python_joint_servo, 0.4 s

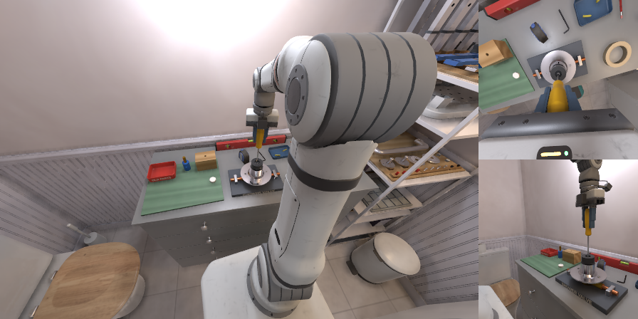R joints 13 4 108 0 68 7, 474 -93 266, 0 0 -100, -34 -94 0, 27. Torso joints 510. Base. Camera 2 127 664, 68 -20 -70, -28 -96 0
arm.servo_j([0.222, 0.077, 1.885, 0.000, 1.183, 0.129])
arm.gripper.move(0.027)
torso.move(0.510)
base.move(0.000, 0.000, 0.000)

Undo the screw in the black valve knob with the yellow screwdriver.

arm.servo_j([0.218, 0.083, 1.894, -0.003, 1.169, -0.145])
arm.gripper.move(0.000)
base.move(0.000, 0.000, -0.001)
